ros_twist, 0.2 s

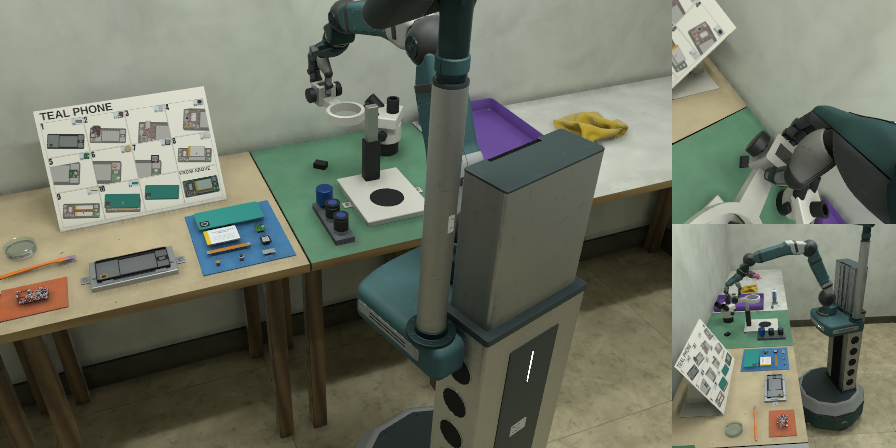R 647 -82 275, -1 -5 -100, 100 -9 -1, 38, tips 15 20 125, 21 73 125, 4 73 125. Base. Camera -702 820 947, 68 -47 -56, -58 -81 -2

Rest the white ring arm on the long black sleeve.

twist: {linear: {x: -0.150, y: -0.135, z: 0.068}, angular: {x: 0.02, y: 0.01, z: -0.28}}
gripper: {position: 0.023}
thumb: {thumb_x: 0.000, thumb_y: 0.000, thumb_z: 0.000}
index: {index_x: 0.000, index_y: 0.000, index_z: 0.000}
middle: {middle_x: 0.000, middle_y: 0.000, middle_z: 0.000}
cmd_vel: {linear: {x: 0.000, y: 0.000}, angular: {z: 0.00}}
